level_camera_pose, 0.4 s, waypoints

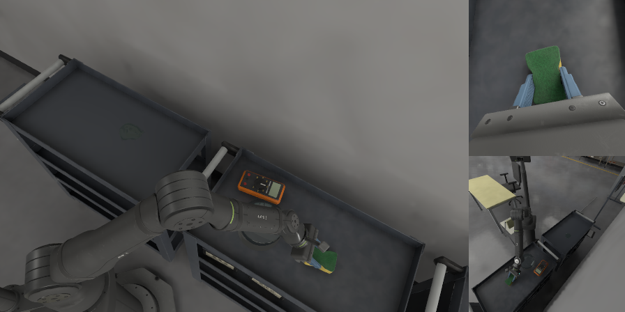R 340 1075 283, 64 73 -24, -35 0 -94, 49. Camera 1102, 5 85 52, 100 -6 0
R585769321564573476465500406049

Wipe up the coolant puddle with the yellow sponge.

R585759321564573476465500406048
